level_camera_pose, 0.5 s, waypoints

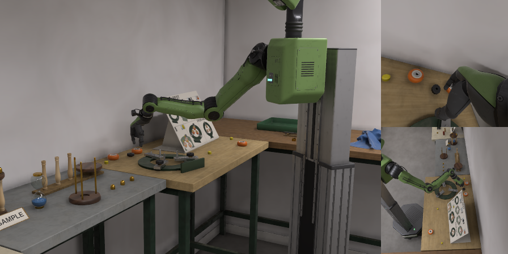R -246 460 2056, 1 100 0, -55 1 83, 33, tips 15 13 125, 15 79 126, 6 43 74, -10 40 66. Base. Camera 537, 0 18 98, 100 -1 0
R439615764501600500445501583033t500500500i500500500m500500500r500500500 B500500500

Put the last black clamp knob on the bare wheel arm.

R433615774500600500448500585033t500501499m499500500r500500501
